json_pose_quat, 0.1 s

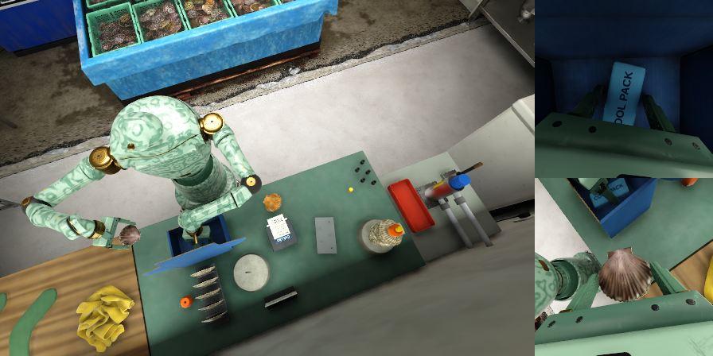R 448 -241 168, 18 41 -89, 91 -42 -1, 88. L 561 12 26, 35 -9 -93, -25 -97 0, 72. Base. Camera 783 290 1225, -33 9 -94, 33 94 -3
{"right": {"position": [0.448, -0.241, 0.168], "rotation": [0.127, -0.820, -0.525, -0.191], "gripper": 0.088}, "left": {"position": [0.561, 0.012, 0.026], "rotation": [0.022, 0.975, -0.125, 0.180], "gripper": 0.072}, "base": [0.000, 0.000, 0.000]}

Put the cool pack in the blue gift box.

{"right": {"position": [0.448, -0.241, 0.169], "gripper": 0.083}, "left": {"position": [0.560, 0.013, 0.040], "rotation": [0.023, 0.975, -0.125, 0.181]}}
